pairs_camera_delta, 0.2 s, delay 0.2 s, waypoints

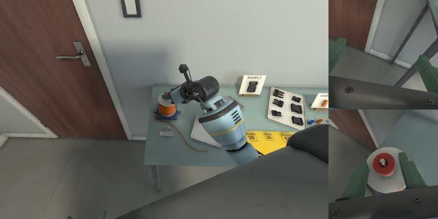R 21 -70 647, -52 -2 85, 73 -52 44, 47. L -249 354 471, -9 -55 83, 99 -15 1, 110. Base. Head -20 50. Camera 1325, 0 -64 -77

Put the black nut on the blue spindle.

R: position x=+40 y=+9 z=-20 rotation rx=-4.1 ry=+1.9 rz=-9.5 | L: position x=+1 y=-1 z=+0 rotation rx=+0.2 ry=-0.1 rz=+0.0 | base forward=+0 left=+0 turn_left=+0.0 | head pan=-0.5 tilt=+0.0
